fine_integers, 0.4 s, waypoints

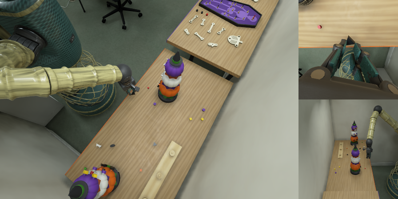R 623 -261 114, 1 11 -99, -71 -70 -8, 21. Base. Camera 809 -649 947, -7 38 -92, 99 15 -1
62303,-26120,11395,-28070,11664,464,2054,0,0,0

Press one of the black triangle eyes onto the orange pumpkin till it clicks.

66308,-20824,15471,-27572,11841,-6973,1242,-22,1,-7
